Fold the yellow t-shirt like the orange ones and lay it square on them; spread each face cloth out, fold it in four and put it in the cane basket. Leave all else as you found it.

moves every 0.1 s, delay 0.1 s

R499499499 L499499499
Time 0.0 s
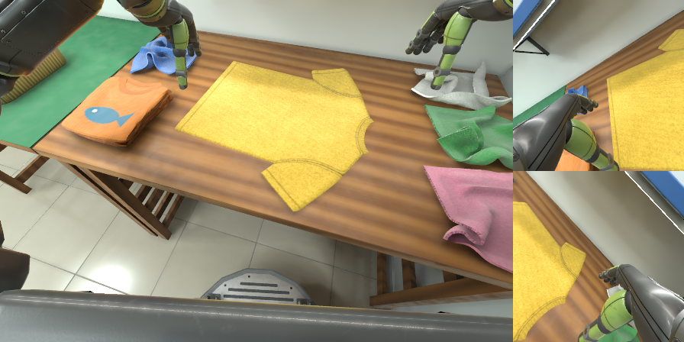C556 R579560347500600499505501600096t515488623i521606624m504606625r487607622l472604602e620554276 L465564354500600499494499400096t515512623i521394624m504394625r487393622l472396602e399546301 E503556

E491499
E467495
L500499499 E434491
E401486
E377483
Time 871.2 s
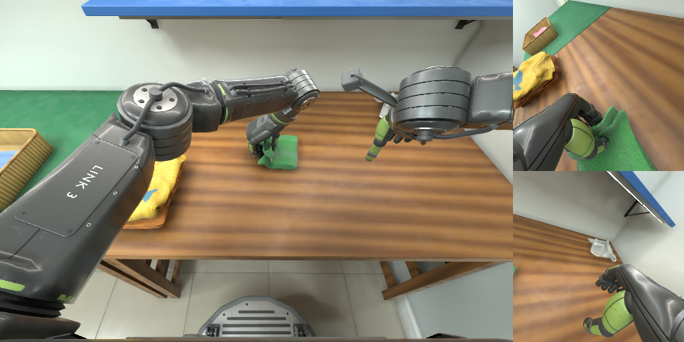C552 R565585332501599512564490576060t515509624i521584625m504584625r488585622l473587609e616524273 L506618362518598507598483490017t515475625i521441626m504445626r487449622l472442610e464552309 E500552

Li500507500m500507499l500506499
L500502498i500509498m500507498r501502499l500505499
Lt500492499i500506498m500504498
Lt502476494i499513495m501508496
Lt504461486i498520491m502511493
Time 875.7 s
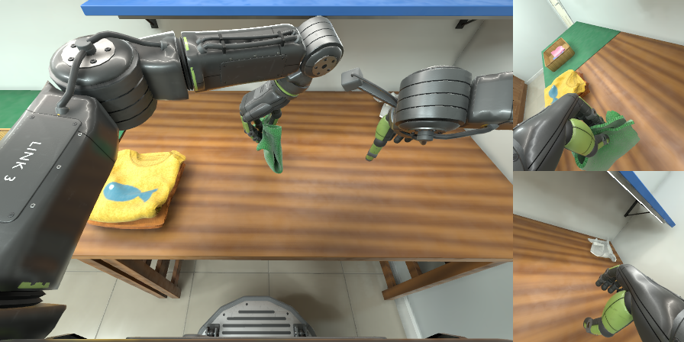C552 R565585331501599512564490576060t515509624i521584625m504584625r488585622l473587609e616524273 L503589348512599507598490483007t516471625i522448626m503449627r487452622l472451609e453538310 E500552

hold
hold
hold
hold
hold
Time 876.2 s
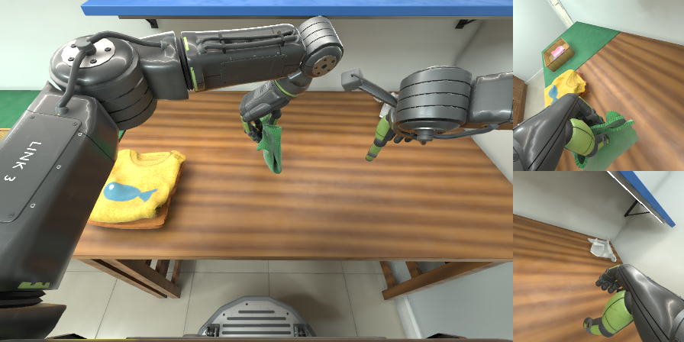C552 R565585331501599512564490576060t515509624i521584625m504584625r488585622l473587609e616524273 L503589348512599507598490483007t516471625i522448626m503449627r487452622l472451609e453538310 E500552

hold
hold
L496495497500501500500
L492490494500503501500
L488485492500505501500e488484498
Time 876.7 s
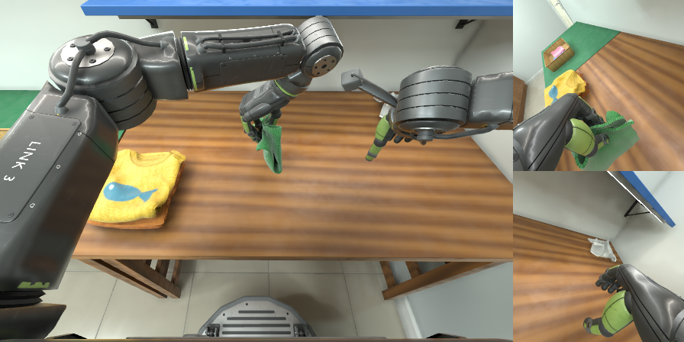C552 R565585331501599512564490576060t515509624i521584625m504584625r488585622l473587609e616524273 L503589347511599507598490482007t516471625i522448626m503449627r487452622l472451609e453537310 E500552

L485482491499506501500e487476496
L483480491499506502500e483473493
L483482491500506502500e484475492
L482484492500506502500e484476491
L481485493500506502500e483476490
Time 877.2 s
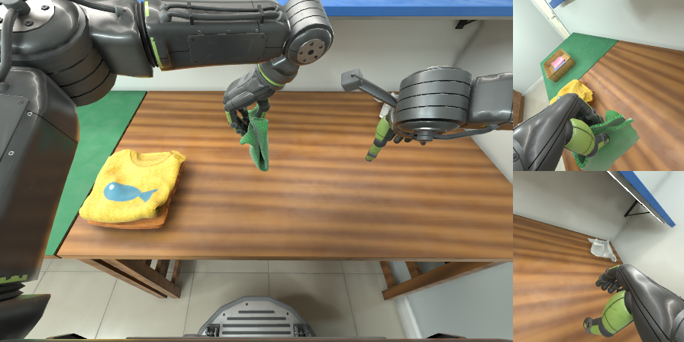C552 R565585331501599512564490576060t515509624i521584625m504584625r488585622l473587609e616524273 L495580343509599505596493472007t517471625i522448626m503449627r487452622l472451609e444526307 E500552

L480486494500506502500e483477489
L479487494500506502500e483478488
L478488495501506501500e482479487
L478489495501506501500e482479486
L477490495500506502500e483480485
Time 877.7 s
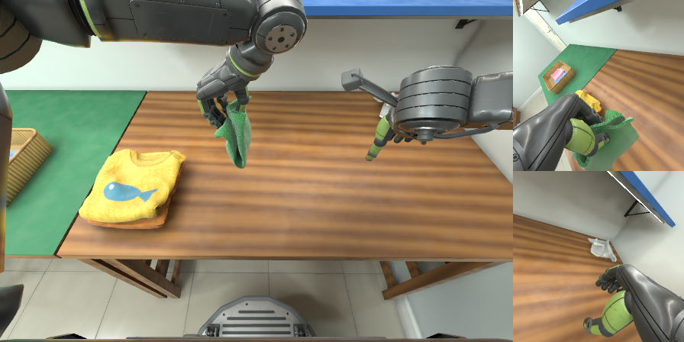C552 R565585332501599512564490576060t515509624i521584625m504584625r488585622l473587609e616524273 L485573341506600505592496461007t517471625i522448626m503449627r487452622l472451609e434513301 E500552

L476490496500505502500e483482485
L478492497501505501500e482489487
L480494498501504501500
L484496498500503501500
L489497499500502501500
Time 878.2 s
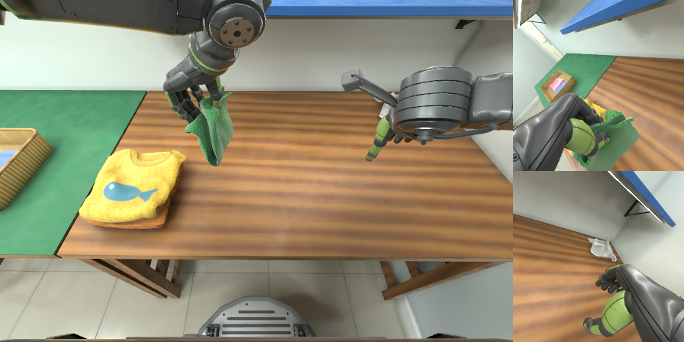C552 R565585332501599512564490576060t515509624i521584625m504584625r488585622l473587609e616524273 L473569339504600506588499452007t518470625i522447626m503449627r487452622l472451609e424506294 E500552

L494498499
hold
hold
hold
hold
B499503500
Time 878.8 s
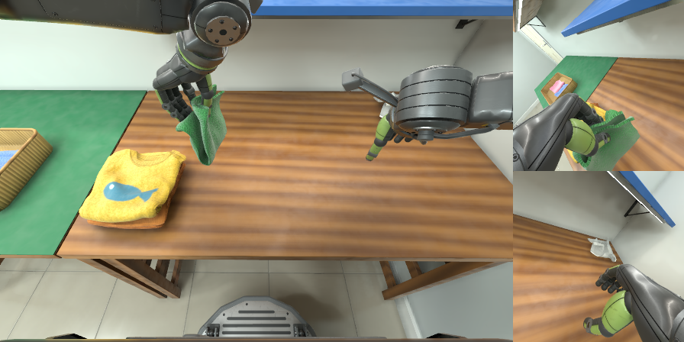C552 R565585332501599512564490576060t515509624i521584625m504584625r488585622l473587609e616524273 L470568339503600506587500450007t518470625i522447626m503449627r487452622l472451609e422506293 E500552

B498513500
B495527500
B492541500
B490551500
B489556499
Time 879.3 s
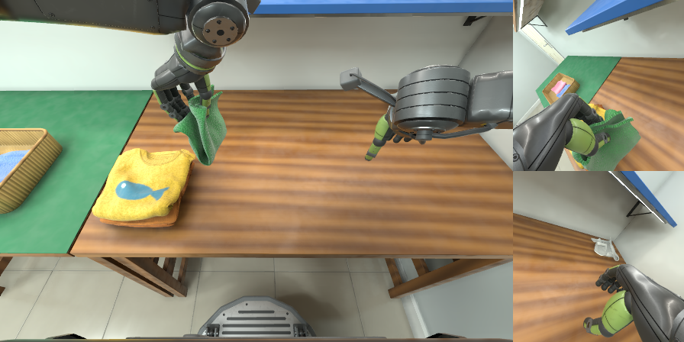C552 R564585331501599512564490576060t515509624i521584625m504584625r488585622l473587609e613524273 L469568339503600506587500450007t518470625i522447626m503449627r488452622l472451609e419506292 E500552

B489557499
B490552500
R503501500500500501500 B492544500
B494533500
B496519500
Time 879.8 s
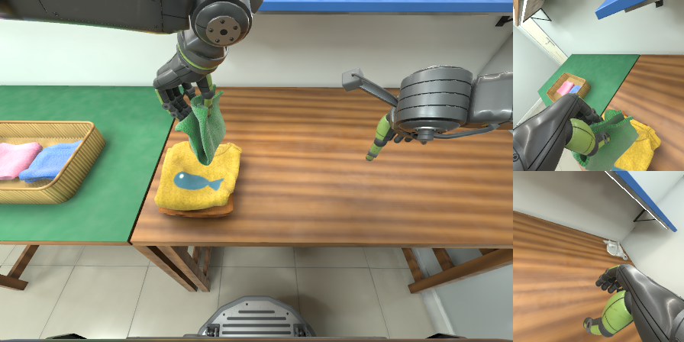C552 R566585332501599512564490576060t515509624i521584625m504584625r488585622l473587609e617524273 L471568339504600506587499450007t518470625i522447626m503449627r488452622l472451609e423506293 E500552

hold
hold
hold
hold
hold
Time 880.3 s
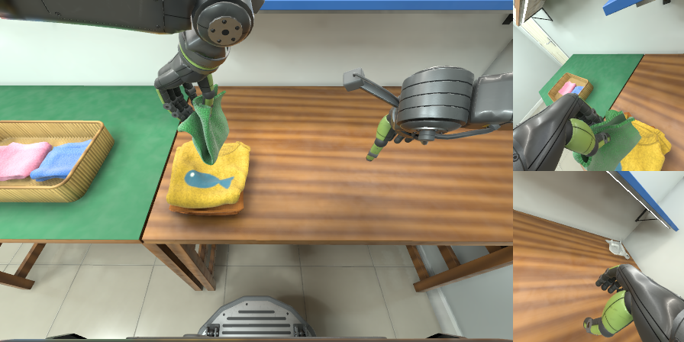C552 R565585332500599512564490576060t515509624i521584625m504584625r488585622l473587609e616524273 L470568339503600506587500450007t519470625i522447626m503449627r488452622l472451609e421506293 E500552

R497497498
hold
hold
hold
hold
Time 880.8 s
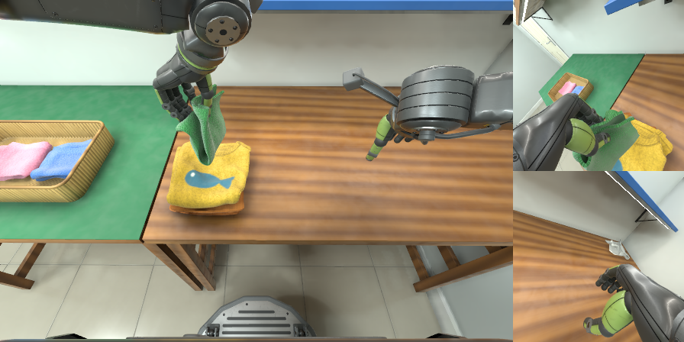C552 R565585332501599512564490576060t515509624i521584625m504584625r488585622l473587609e617524273 L470568339504600506587500450007t518470625i522447626m503449627r488452622l472451609e422506293 E500552

hold
L492499499500499500500
L484499499500498500500
L475499499500497500500
L469499499500496499500
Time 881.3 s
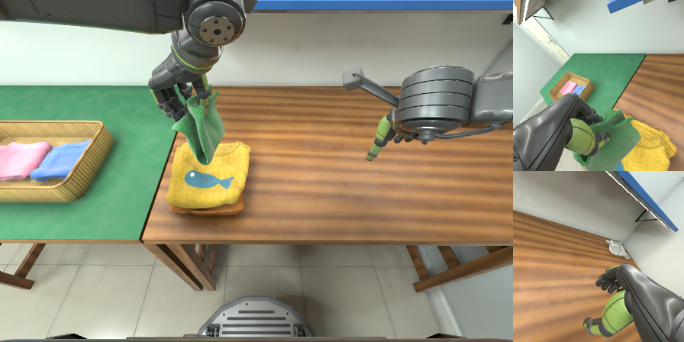C552 R565585332501599512564490576060t515509624i521584625m504584625r488585622l473587609e616524273 L467568339503600506588500452007t518470625i522447626m503449627r488452622l472451609e419506292 E500552

L467499500499496499500
L467499500499496500500
L467498500499496500500e479503489
L468499501499496499500e479503488
L468499501499495499500e479505488
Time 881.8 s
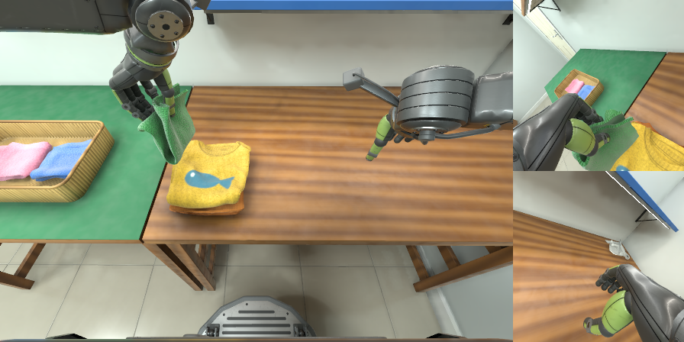C552 R565585332501599512564490576060t515509624i521584625m504584625r488585622l473587609e617524273 L450568340504600505591498458007t518470625i522447626m503449627r488452622l472451609e407508287 E500552

L467499501500495499500e480506488
L467499501500495499500
L468499501499496499500
L468499502499496499500
L468499502500495499500
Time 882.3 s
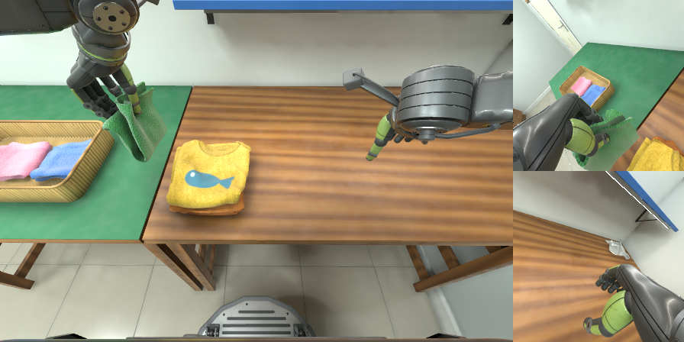C552 R565585332501599512564490576060t515509624i521584625m504584625r488585622l473587609e617524273 L433568341506600504594496466007t517470625i522447626m503449627r487452622l472451609e396512281 E500552

L468499502500495499500
L468499502500496499500
L468499502500495499500e488505489
L468499502499495498500e489505489
L467499503499495498500e489507490
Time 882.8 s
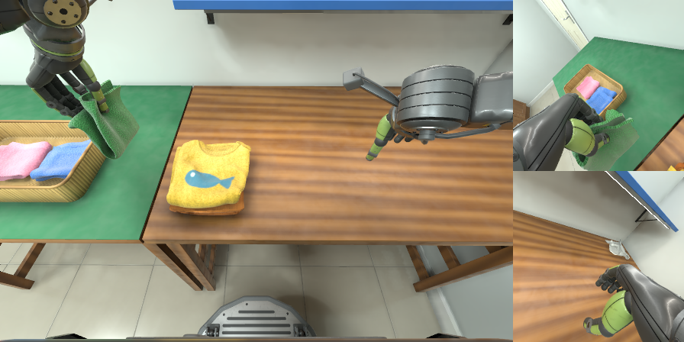C552 R565585332501599512564490576060t515509624i521584625m504584625r488585622l473587609e617524273 L415568342508600503596493474007t517470625i522447626m503449627r487452622l472451609e387516274 E500552

L465500504500495498500e489509491
L465500505500495498500e490508492
L465501505500495498500e492508494
L465502505500494498500e494507496
L466503505500494497500t505454477
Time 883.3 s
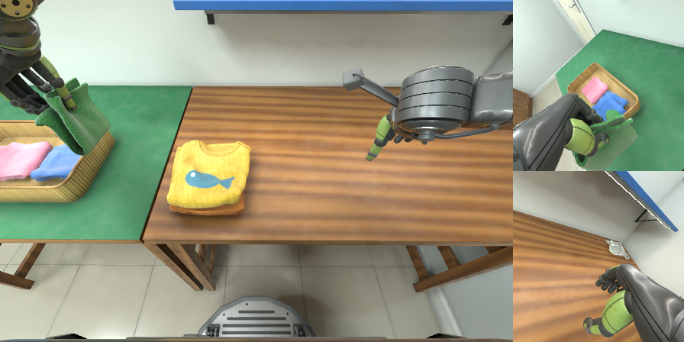C552 R565585332501599512564490576060t515509624i521584625m504584625r488585622l473587609e617524273 L397569345512599503598489483007t516471625i522448626m503449627r487452622l472451609e382521270 E500552

L469503506500495497500
L471503505500496497500
L474503505500496498500
L478505504500496498500
L482511504500497498500
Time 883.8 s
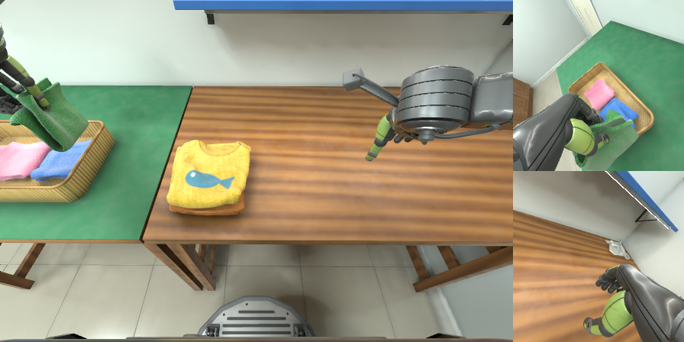C552 R565585332501599512564490576060t515509624i521584625m504584625r488585622l473587609e617524273 L379572349517599504598484492007t515471625i522448626m503449627r487452622l472451609e380525269 E500552

L484518503500497498500
L488523502500498498500
L491524502500498498500
L494519501
L497513500
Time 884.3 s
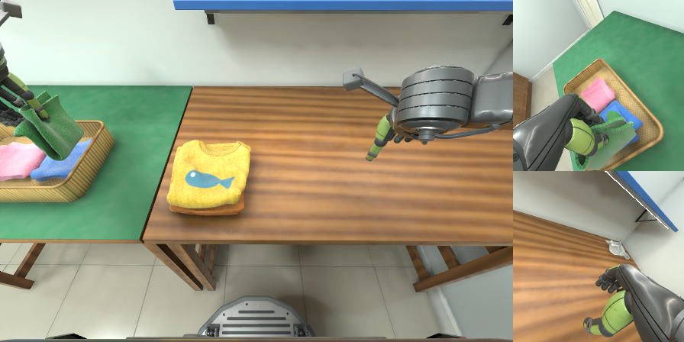C552 R565585332501599512564490576060t515509624i521584625m504584625r488585622l473587609e617524273 L372582351520598504598480496007t515471625i522448626m503449627r487452622l472451609e379530271 E500552

L499506499
hold
L501498499
L501498499501499499500
hold
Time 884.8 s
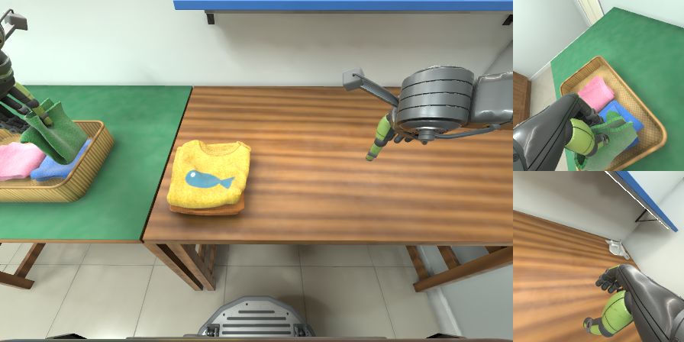C552 R565585332501599512564490576060t515509624i521584625m504584625r488585622l473587609e617524273 L371586351520598504598480497007t515471625i522448626m503449627r487452622l472451609e378531271 E500552

L501498499500500499500
hold
hold
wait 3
L502498499
hold
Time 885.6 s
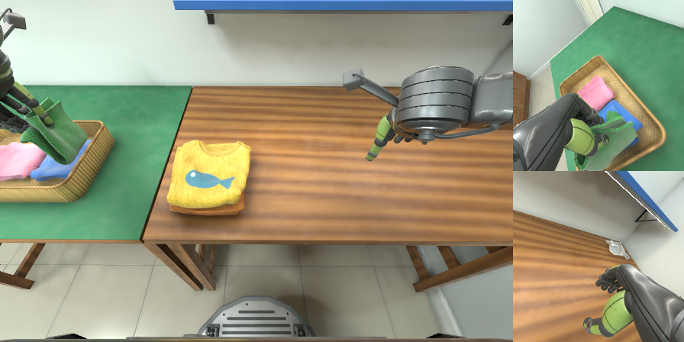C552 R565585332501599512564490576060t515509624i521584625m504584625r488585622l473587609e617524273 L371586351521598505598479497007t515471625i522448626m503449627r487452622l472451609e378531271 E500552

hold
hold
hold
L501502499
L501506499
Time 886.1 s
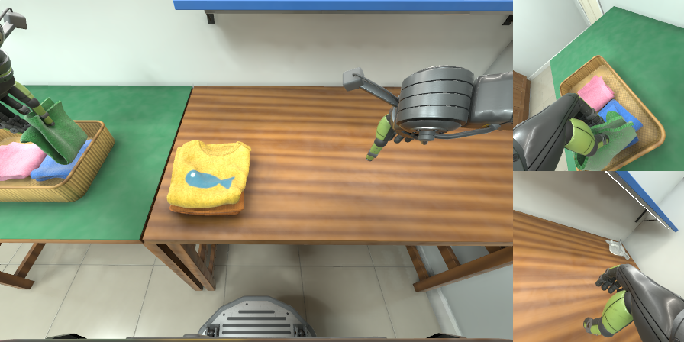C552 R565585332501599512564490576060t515509624i521584625m504584625r488585622l473587609e617524273 L371586351521598505598479497007t515471625i522448626m503449627r487452622l472451609e378531271 E500552

L501511499
L500513499
L500514499
L499512499e498510501
L495510499e497512500
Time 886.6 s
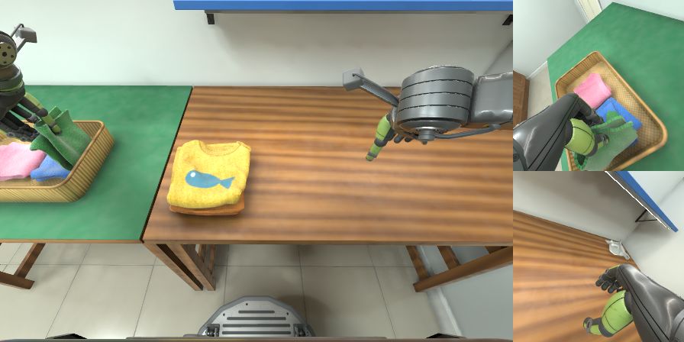C552 R565585332501599512564490576060t515509624i521584625m504584625r488585622l473587609e617524273 L371593351521598504598479497007t515471625i522448626m503449627r487452622l472451609e378534271 E500552

L491509499
L488508499
L486508499500500499500
L486508499
L488509499500499499500
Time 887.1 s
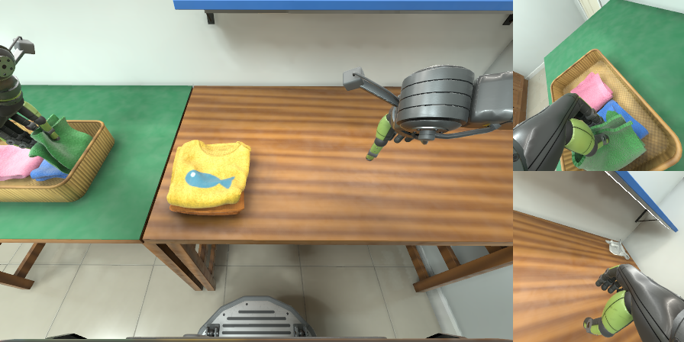C552 R565585332501599512564490576060t515509624i521584625m504584625r488585622l473587609e617524273 L365598351522597504598478497007t515471625i522448626m503449627r487452622l472451609e377538271 E500552

L490510499500499499500
L492510499
L492511499501500499500
L493511499
L494511499500500499500
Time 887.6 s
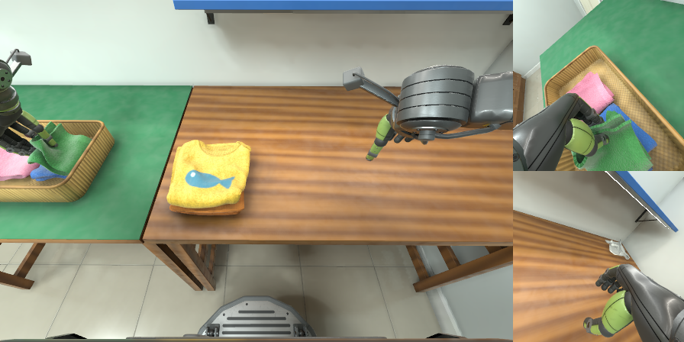C552 R565585332501599512564490576060t515509624i521584625m504584625r488585622l473587609e617524273 L359605351523597505597477497007t515471625i522448626m503449627r487452622l472451609e376541271 E500552

L495509500
L497507499
L499504499
L500502499
hold
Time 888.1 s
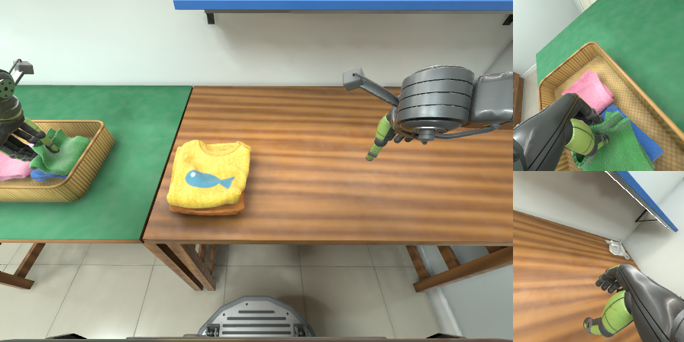C552 R565585332501599512564490576060t515509624i521584625m504584625r488585622l473587609e617524273 L357610351524597505597476497007t515471625i522448626m503449627r487452622l472451609e376543271 E500552

hold
Lt506454478r500501500l500500501
Lt503467487i498514494m501504496r499491501l497492503
Lt501495498i500486501m501486500r499479502l497477503
Lt500518500i500468501m501471500r500464501l500468500
Lt500525499i499470498m501470498r500474499l501474499
Lt500526499i498478496m501478497r501487498l501486498
